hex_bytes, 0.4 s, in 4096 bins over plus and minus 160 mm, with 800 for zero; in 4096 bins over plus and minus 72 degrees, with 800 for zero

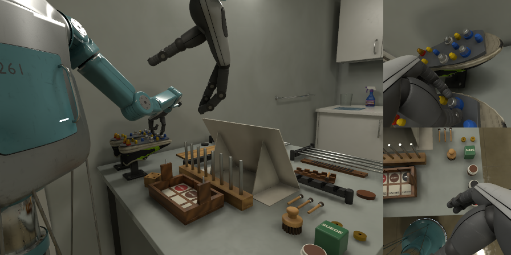R -19 -8 393, -69 65 32, 71 70 10, 96, tips 15 -12 123, 21 106 124, 4 106 125. L -188 231 1108, 0 100 0, 97 0 -26, 12, tips 15 -28 124, 15 -66 125, 6 -44 74. Base. Camera 416, -1 18 98, 100 4 0

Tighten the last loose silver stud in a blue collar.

8008008008008008000008008008008008008008008008007FC7FC7FE8008007D3F457FC7CA80D80C85B802800800800800800800
